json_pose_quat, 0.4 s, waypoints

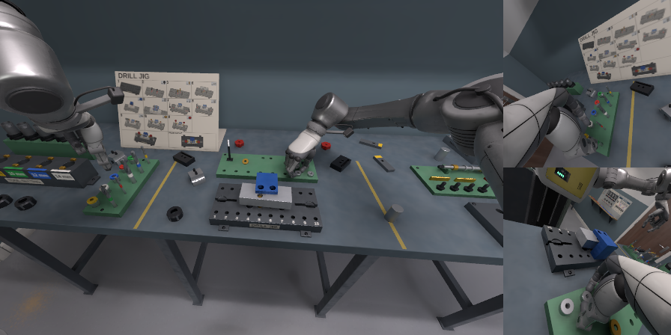R 642 -107 21, -2 2 -100, -65 76 3, 9, tips 17 32 122, 18 68 124, 7 47 80, -11 43 71. L 461 379 192, 0 0 -100, -71 -70 0, 15, tips 15 -28 134, 16 -73 135, 7 -47 80, -11 -43 71. Base. Head 5 40. Camera 140 9 466, 76 7 -65, 9 -100 0
{"right": {"position": [0.642, -0.107, 0.021], "rotation": [0.007, 0.344, -0.939, -0.015], "gripper": 0.009, "thumb": [0.017, 0.032, 0.122], "index": [0.018, 0.068, 0.124], "middle": [0.007, 0.047, 0.080], "ring": [-0.011, 0.043, 0.071]}, "left": {"position": [0.461, 0.379, 0.192], "rotation": [0.000, -0.923, 0.384, -0.001], "gripper": 0.015, "thumb": [0.015, -0.028, 0.134], "index": [0.016, -0.073, 0.135], "middle": [0.007, -0.047, 0.080], "ring": [-0.011, -0.043, 0.071]}, "base": [0.000, 0.000, 0.000], "head": [0.086, 0.699]}

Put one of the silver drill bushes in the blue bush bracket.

{"right": {"position": [0.643, -0.107, 0.021], "rotation": [0.006, 0.344, -0.939, -0.014], "gripper": 0.000, "thumb": [0.017, 0.038, 0.121], "index": [0.019, 0.062, 0.122], "middle": [0.007, 0.047, 0.076], "ring": [-0.011, 0.043, 0.068]}, "left": {"index": [0.016, -0.072, 0.135], "middle": [0.007, -0.046, 0.079]}}
